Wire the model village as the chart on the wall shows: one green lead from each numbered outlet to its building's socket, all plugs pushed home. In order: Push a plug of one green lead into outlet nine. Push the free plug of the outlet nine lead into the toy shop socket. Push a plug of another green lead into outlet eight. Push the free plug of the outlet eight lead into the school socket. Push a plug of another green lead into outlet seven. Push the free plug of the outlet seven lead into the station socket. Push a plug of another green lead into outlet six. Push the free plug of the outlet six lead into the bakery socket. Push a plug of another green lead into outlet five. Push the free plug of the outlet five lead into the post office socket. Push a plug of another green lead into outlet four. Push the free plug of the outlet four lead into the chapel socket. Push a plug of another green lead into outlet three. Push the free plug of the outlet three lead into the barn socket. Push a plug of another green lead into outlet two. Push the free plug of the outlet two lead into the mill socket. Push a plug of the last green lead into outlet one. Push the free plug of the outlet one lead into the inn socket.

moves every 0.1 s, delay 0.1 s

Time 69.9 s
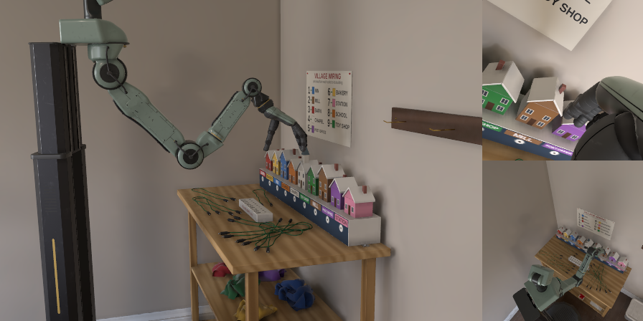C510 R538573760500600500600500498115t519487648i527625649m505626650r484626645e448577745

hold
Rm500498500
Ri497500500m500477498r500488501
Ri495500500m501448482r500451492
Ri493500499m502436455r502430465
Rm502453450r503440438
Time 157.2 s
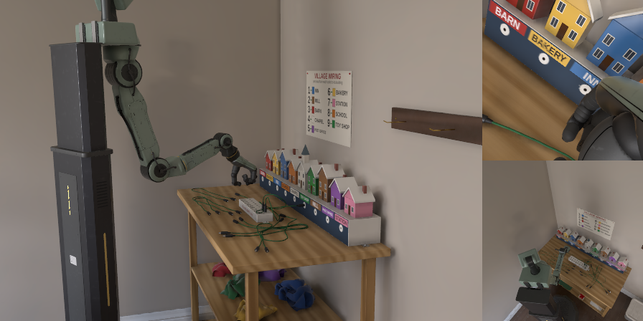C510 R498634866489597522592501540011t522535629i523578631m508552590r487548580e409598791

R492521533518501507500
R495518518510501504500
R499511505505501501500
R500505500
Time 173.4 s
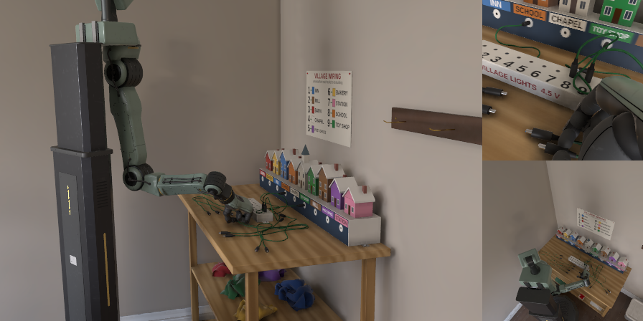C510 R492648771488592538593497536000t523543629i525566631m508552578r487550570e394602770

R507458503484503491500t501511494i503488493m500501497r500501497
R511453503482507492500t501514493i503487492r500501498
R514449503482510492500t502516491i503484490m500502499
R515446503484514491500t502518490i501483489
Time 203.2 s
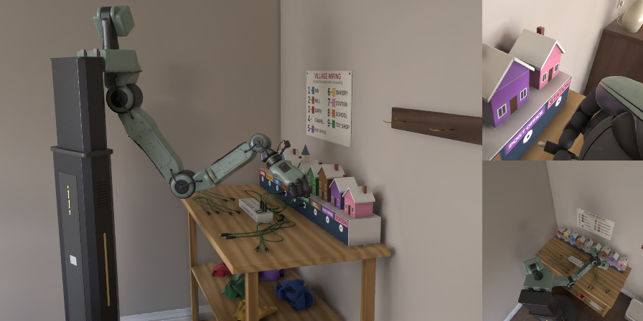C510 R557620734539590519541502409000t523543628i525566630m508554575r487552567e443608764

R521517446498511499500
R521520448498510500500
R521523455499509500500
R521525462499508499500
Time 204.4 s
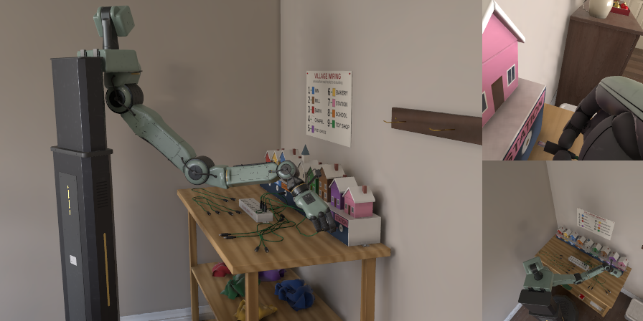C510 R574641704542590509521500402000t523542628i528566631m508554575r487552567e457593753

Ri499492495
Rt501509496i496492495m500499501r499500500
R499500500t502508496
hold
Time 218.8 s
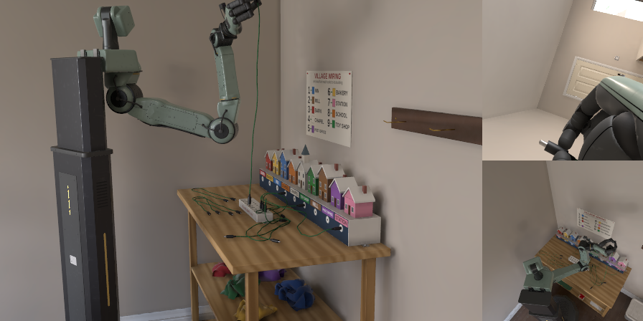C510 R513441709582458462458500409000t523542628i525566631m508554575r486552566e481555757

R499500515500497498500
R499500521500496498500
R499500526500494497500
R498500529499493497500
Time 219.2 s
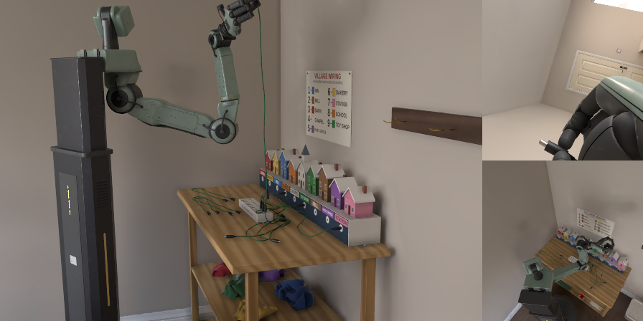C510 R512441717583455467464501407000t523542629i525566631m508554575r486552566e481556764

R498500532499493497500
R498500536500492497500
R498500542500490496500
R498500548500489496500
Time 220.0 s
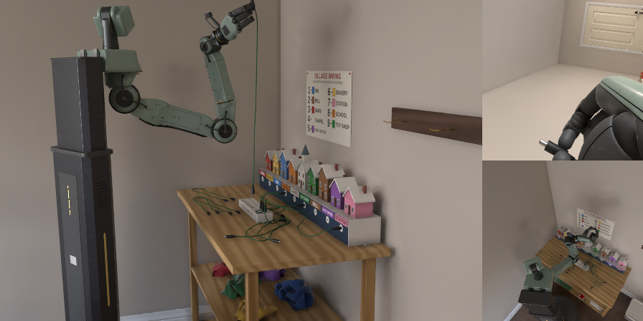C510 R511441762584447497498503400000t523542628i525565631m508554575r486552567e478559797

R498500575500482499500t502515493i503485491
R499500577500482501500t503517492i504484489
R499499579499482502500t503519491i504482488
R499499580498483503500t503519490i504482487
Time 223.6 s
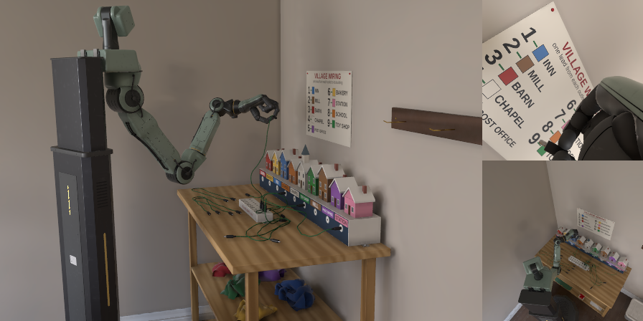C510 R536558834572558461566426512000t523542629i525565631m508554576r486552567e429609811

R491561462476504512500t502516492i503485490
R484561464476503513500t502513493i502487491
R475562470477500513500t501509496i501490494m500500499r500500499
R469563478477498514500t502510495i501489493
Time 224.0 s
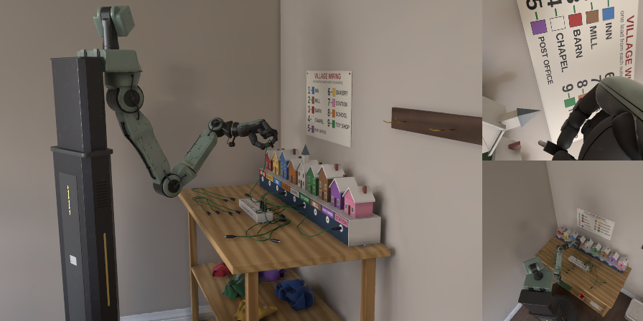C510 R528585817559552439579448533000t523542629i526565631m508554576r486552567e415620797

R468565486477497515500t502509496i501490494
R472568490479496515500t502511495i502489493
R479570488484498515500t502513494i502487492m500500501r500500501
R488565484489501513500t502515492i503486490
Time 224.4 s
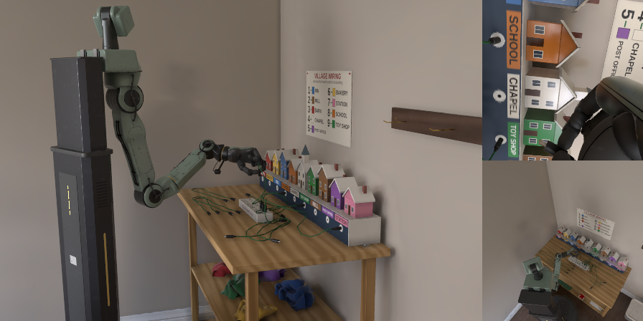C510 R515615811552544426585480548000t523542629i525565631m508554575r486552566e399625786

R500550478492505511500t503517491i504484489
R508533476495506508500t503519490i504482488
R508519482498505505500
R505509489499503502500i504482487
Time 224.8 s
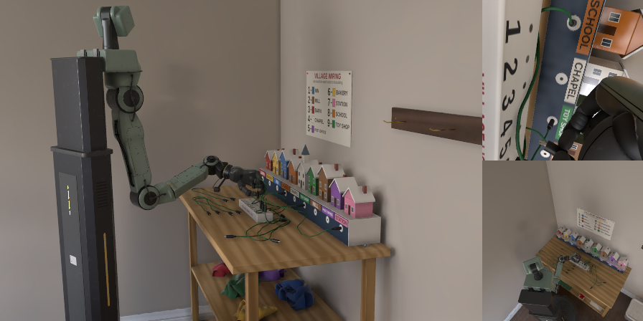C510 R516631801541542419590495543000t523542629i525565631m508554576r486552567e398625784

R502503496
Rt502514493i503486491m500500499r500500499
Rt501510495i502490493
Rt501508496i502491494
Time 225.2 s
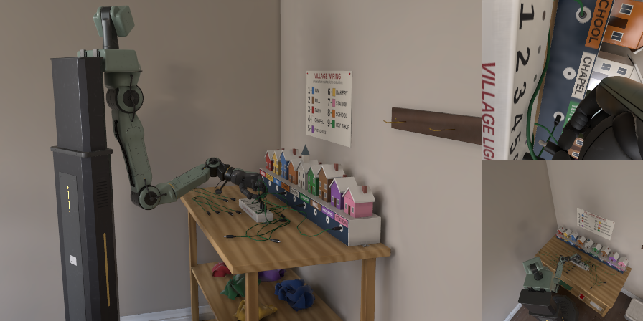C510 R517632800540542419591495542000t523542629i525565631m508554575r486552567e399625784

hold
hold
R500499500
hold
R500499500
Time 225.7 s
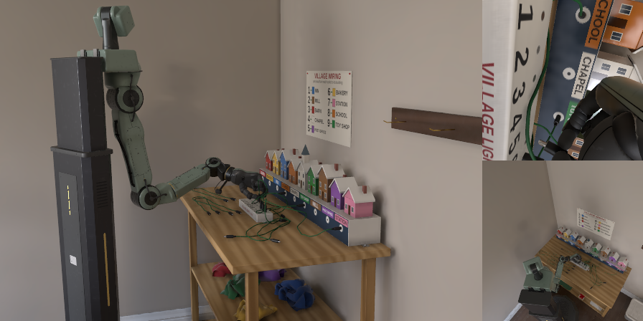C510 R517632800540542419591495542000t524542629i525565631m508554575r486552566e399625784

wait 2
R501502500498500501500
R501503499495500501500
R501505499493499502500
R501507499492499502500
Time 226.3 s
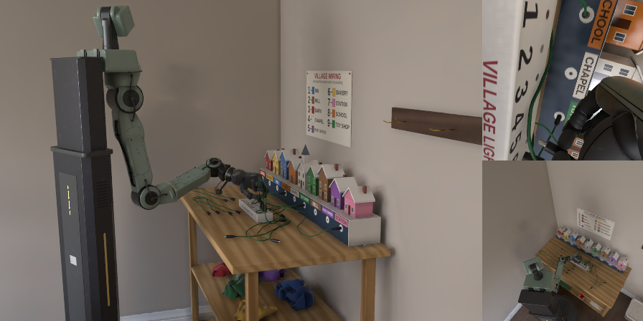C510 R517633800539539417591499542000t524542629i525565631m508554575r486552566e399625785

R501506500
R500505500498500500500t500510495i501491495m500500501r500500501
R500504500
R499504500
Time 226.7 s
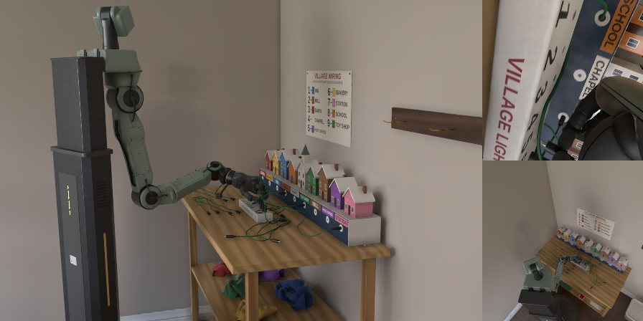C510 R517635800539534414590503543000t523542629i525565631m508554575r486552567e399625785

R499504501
R499504501
R500503501
Rt501512494i502488493
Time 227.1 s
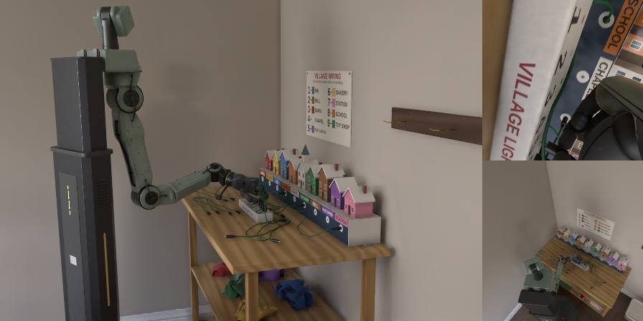C510 R517636800540534415590503543000t522542629i525565631m508554576r486552567e399625785

R500502500t502514493i503487492
Rt502516492i503485491
Rt503518491i504483489
Rt502519490i504481488
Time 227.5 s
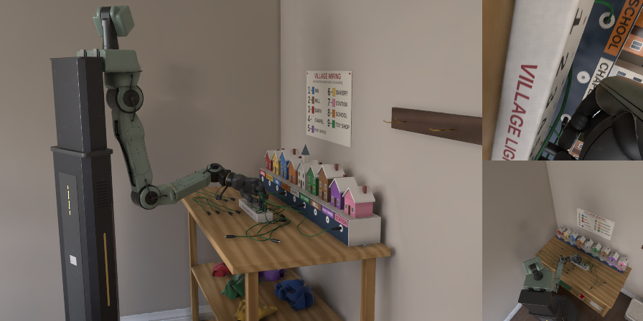C510 R517637800540534415590503543000t522542629i525566631m508554576r486552567e399625785

Rt503520489i504481487
hold
R499502501
R499504501
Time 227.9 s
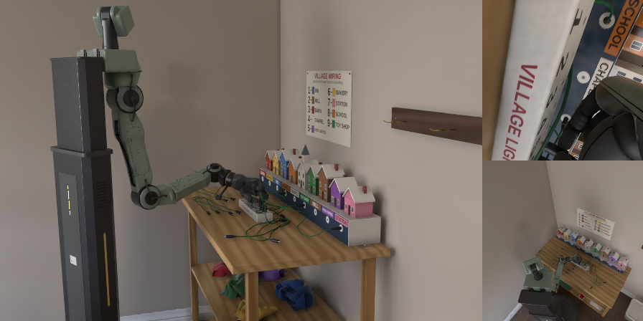C510 R517637800540534415590503543000t522542629i525565632m508554576r486552567e399625785

R499507501
R499509500
R499510500
R499512499
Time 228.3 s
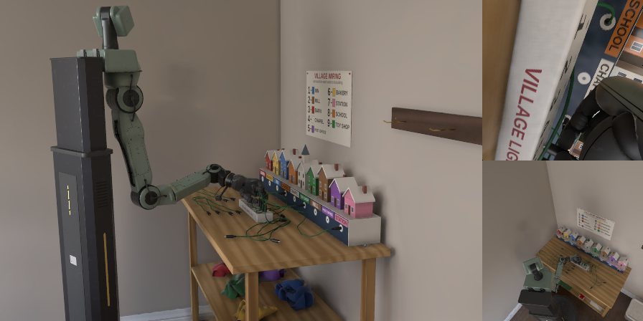C510 R517638800540534415590502543000t521542629i525566632m508554576r486552567e399625785

R499513499
R499509499
R499509499
hold
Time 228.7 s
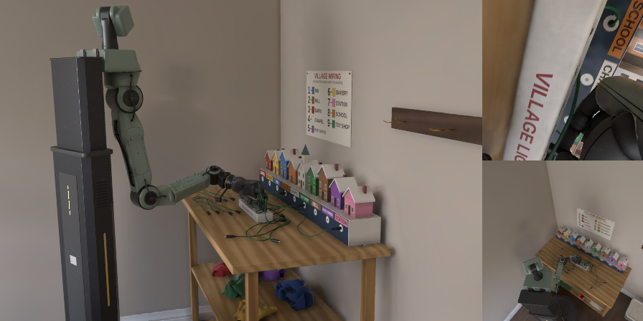C510 R516639800540534415590502543000t520543629i525566632m508554576r486552567e398625785

hold
R499504499t502510495i502489494
R499501499t501500500i500499500
R499500499t500499500i500501500
Rt500499500
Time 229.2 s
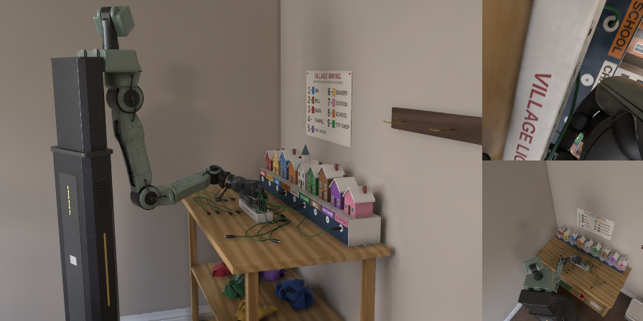C510 R516639801540534415590502543000t520542629i524567632m508554576r486552567e398626785

Rt500499500i500501500
Rt500498500i500501500
R499500502t500495500i499505499m500500501r500500501
R497498506t501492500i499511498m500499506r500498505
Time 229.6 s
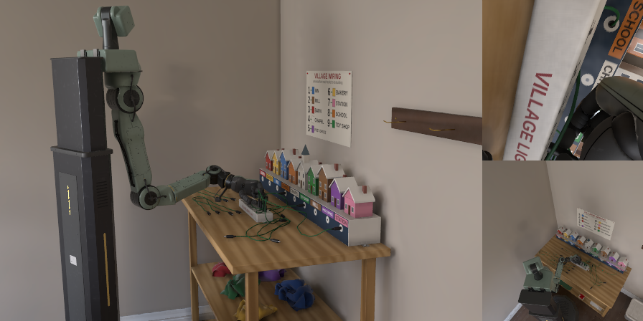C510 R516639801539534415590503543003t520540629i524569632m508554576r486552567e398625785

R493494515t502492501i499511498m500499507r500499506
R489489525502500500500t502496500i500506499m500500507r500499506
R487482537507501503500t501500500i500501500m499500507r500499506
R487477544514502505500m499499506r500498505
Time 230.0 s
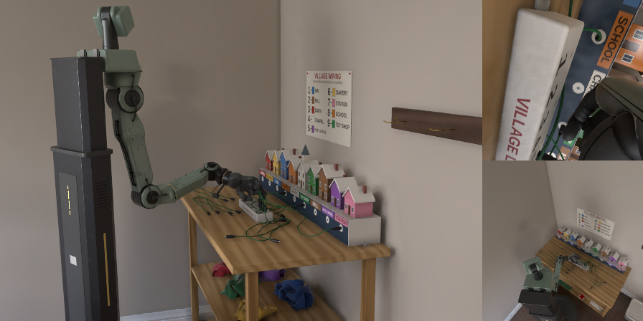C510 R512634811539538416590502543014t522533629i524579630m508553585r486550575e400625789

R492482545522503508500m500499505r500498504
R496490542527503510500m500500502r500499503
R499495538530504511500m500500501
R500498535531504511500
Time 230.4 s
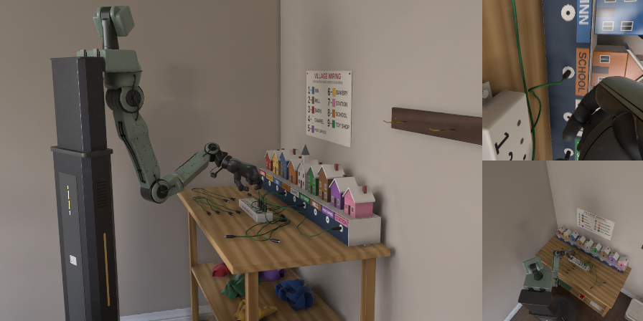C510 R509631831528571436592498538012t522534629i523578630m508553589r486548580e409621798

R501499532530503511500
R501500530530503511500
R501501530531503511500
R500502530531503511500
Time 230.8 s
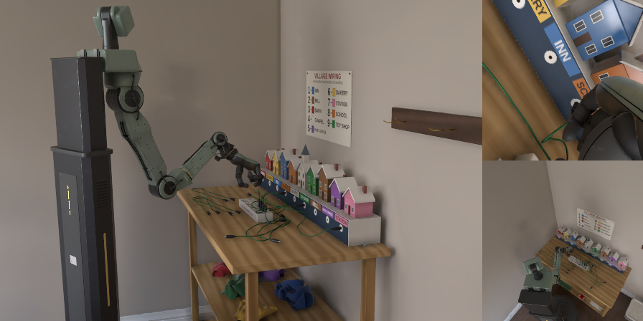C510 R509632847513596473594496533012t522534629i523578630m508552589r486548580e416618800

R500503530531504511500
R501504531531504511500
R501506534531503511500
R500509535530503510500
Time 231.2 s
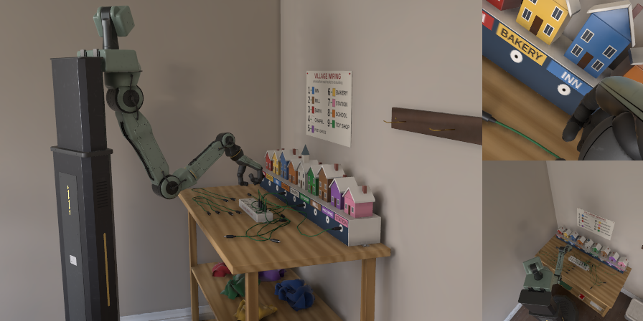C510 R508634863497598518596498527012t522534629i523578630m508552589r486548580e419618798

R500516532525503509500
R499521527519503506500
R500519515511502503500
R500513504505501501500
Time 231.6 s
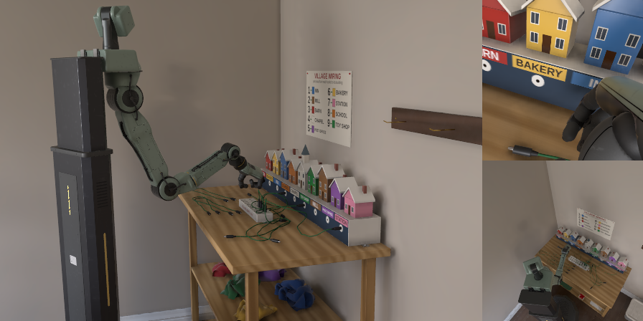C510 R508641876489589544597501523012t522534629i523578630m508552589r486548580e417619795

R500506500
hold
hold
R500503506
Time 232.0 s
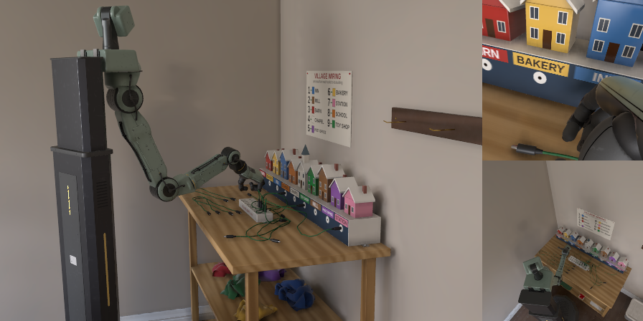C510 R508642876489588546597500523012t522534629i523578630m508552589r486548580e416620795

R500505513
R500509522
R499513526500500499500
R499517520
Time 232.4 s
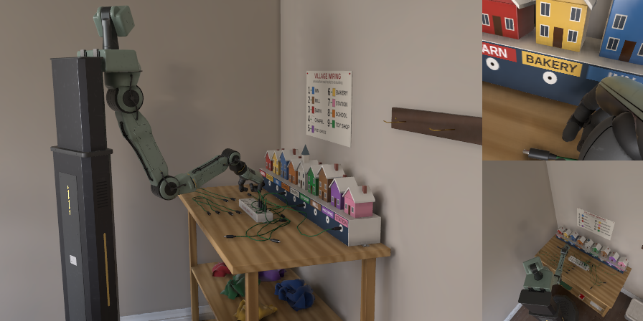C510 R508646885489588546597500523012t522534629i523578630m508552589r486548580e418618798

R499518510
R500513503
R500508500
hold
